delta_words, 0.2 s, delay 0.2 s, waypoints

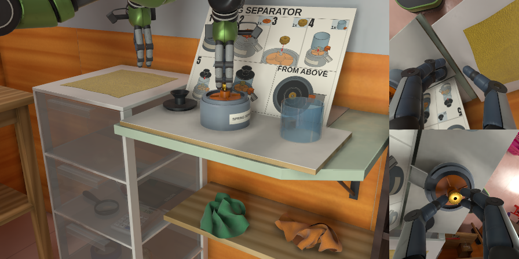R 66 243 953, -2 98 -21, -9 -22 -97, 22, tips 0 -20 145, 12 20 147, -12 19 146. L -145 218 1115, 0 100 0, -31 0 95, 32, tips 0 25 145, 12 -24 147, -12 -24 146. Camera 354, -1 35 94, 100 2 0

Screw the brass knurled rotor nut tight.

R left 2 near 2 ccw 58 open 3t500499500i500502500m500502500 L right 0 tipaway 0 close 1t500500500i500500500m500500500
